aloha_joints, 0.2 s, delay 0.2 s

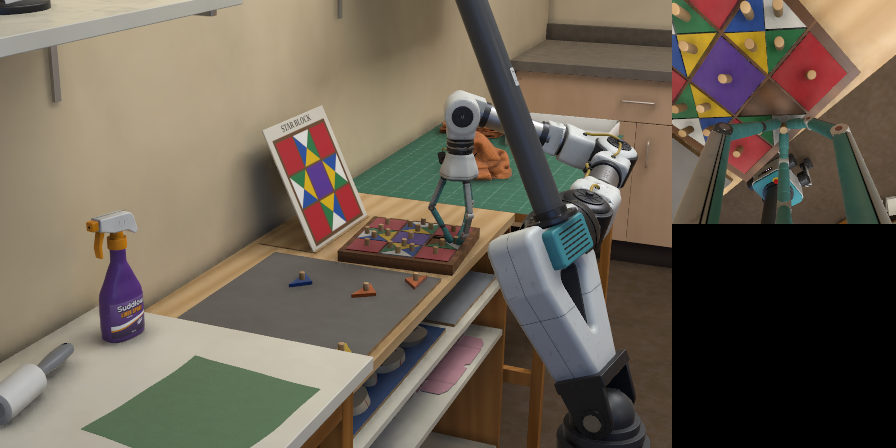R joints 131 83 -85 112 -81 108 5, 498 -386 799, 1 0 -100, -90 -43 0, 10, tips 0 -12 199, 9 5 199, -10 6 199. Torso joints 73. Base. Camera -509 1644 1590, 52 -79 -32, -84 -55 0
[2.284, 1.452, -1.480, 1.955, -1.411, 1.888, 0.080, 0.06, 0.000, -0.012, 0.199, 0.009, 0.005, 0.199, -0.010, 0.006, 0.199, 0.073, 0.000, 0.000, 0.000]

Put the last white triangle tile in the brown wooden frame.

[2.315, 1.403, -1.441, 1.945, -1.366, 1.946, 0.143, 0.21, 0.000, -0.025, 0.199, 0.022, 0.013, 0.199, -0.022, 0.013, 0.199, 0.073, 0.000, 0.000, 0.000]
